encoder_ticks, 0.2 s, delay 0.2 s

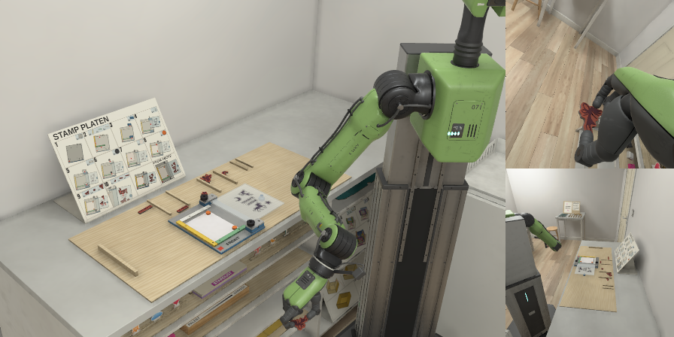R joints -7 36 109 -84 66, 416 -415 55, -1 -3 -100, 56 -83 2, 24, tips 16 20 106, 16 73 108, 6 44 67, -10 42 59. Torso joints 765. Base. Camera 1464 -553 1067, -87 1 -49, 1 100 2
1968,2453,3289,1088,2797,24,16,20,106,16,73,108,6,44,67,-10,42,59,765,0,0,2048

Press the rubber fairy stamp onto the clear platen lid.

1968,2454,3289,1089,2798,9,16,23,106,17,70,106,6,44,66,-10,42,60,765,0,0,1929
